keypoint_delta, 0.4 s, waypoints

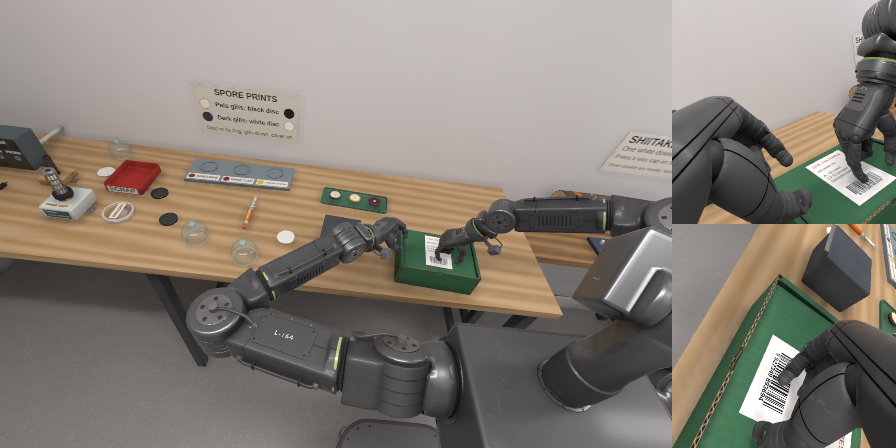R 388 685 566, 16 99 -5, -93 17 31, 22, tips 13 15 104, 13 63 105, 5 37 62, -9 34 55, -18 33 50. L 230 596 544, 67 74 9, -36 43 -83, 13, tips 13 -21 104, 13 -57 105, 6 -36 62, -8 -34 56, -18 -32 50. Base. Camera 784, 7 71 70, 100 -9 0

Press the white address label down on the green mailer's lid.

R517469495521495492482503505t500487500i500516500m500500500r500500500l500501500 L500500500499502497502498505t500500500i500501500m500500500r500500500l500500500 B500500500
